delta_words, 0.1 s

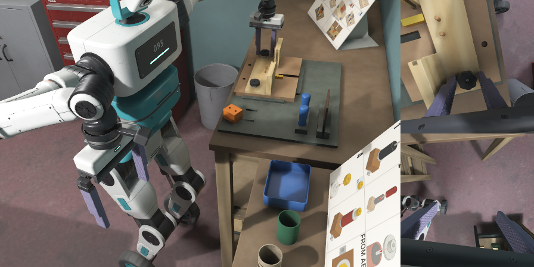R -206 606 511, 0 100 0, -49 0 -87, 128. L 219 793 1425, 0 100 0, -92 0 40, 48. Base. Camera 1707, -5 65 76, 100 7 0

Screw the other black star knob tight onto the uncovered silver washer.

R right 0 L right 0 ccw 29 B500500500
